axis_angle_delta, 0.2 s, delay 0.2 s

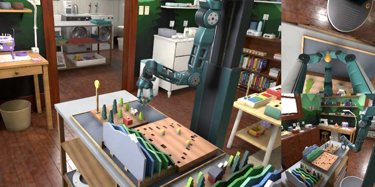R 335 -169 43, 0 0 -100, 25 97 0, 13, tips 0 -15 151, 13 7 151, -13 7 152. Base. Camera 1149 875 645, -56 -74 -39, -81 58 6

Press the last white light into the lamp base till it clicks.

position: 0.5 1.6 2.4; rotation: 0.13 -0.68 -0.72 7.9; gripper: 2.5; thumb: 0.0 2.8 -1.9; index: -3.4 -2.0 -2.9; middle: 3.5 -2.0 -3.0
base: 0.0 0.0 0.0
